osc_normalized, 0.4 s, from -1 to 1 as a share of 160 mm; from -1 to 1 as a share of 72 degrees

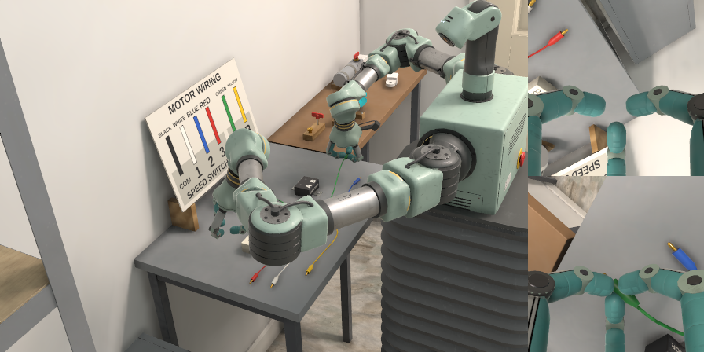R 454 -247 61, 13 -35 -93, -8 93 -36, 7, tips 0 -11 132, 11 5 132, -11 5 132. L 490 349 173, 33 9 -94, -1 100 9, 22, tips 0 19 133, 16 -9 132, -17 -9 132. Base. Camera -302 1339 1076, 48 -71 -52, -86 -51 -9

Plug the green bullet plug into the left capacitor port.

[0.188, 0.361, 0.135, 0.290, -0.058, 0.007, 1.00, 0.000, 0.000, 0.000, 0.000, 0.000, 0.000, 0.000, 0.000, 0.000, 0.000, 0.000, 0.000, 0.000, 0.000, 0.000, 0.69, 0.000, 0.000, 0.000, 0.000, 0.000, 0.000, 0.000, 0.000, 0.000, 0.000, 0.000, 0.000]
